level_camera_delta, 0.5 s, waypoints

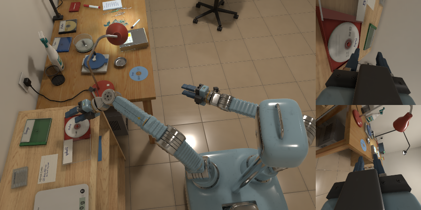R 96 975 711, -82 21 53, -8 -96 26, 30. L -440 935 539, -90 39 -19, -39 -92 -9, 52. Camera 1871, -4 84 54, 100 4 0

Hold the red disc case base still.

R500501500499500500500 L432526484499502500500
